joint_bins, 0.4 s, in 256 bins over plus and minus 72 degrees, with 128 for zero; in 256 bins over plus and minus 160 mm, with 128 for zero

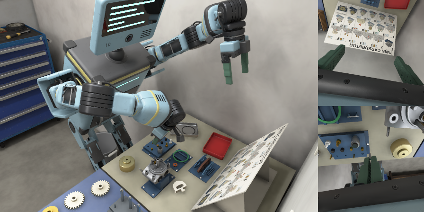R joints 144 10 -121 98 -45 73 58, 396 -32 121, -37 -6 -93, 17 -99 0, 3. L joints 152 9 -84 44 -85 106 -143, 622 125 473, 32 0 -95, 0 100 0, 110. Torso joints 385. Base. Camera 894 -598 833, -54 62 -57, 74 67 3

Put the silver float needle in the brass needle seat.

132 144 126 120 130 140 121 0 128 128 128 128 128 128 128 255 128 128 128 128
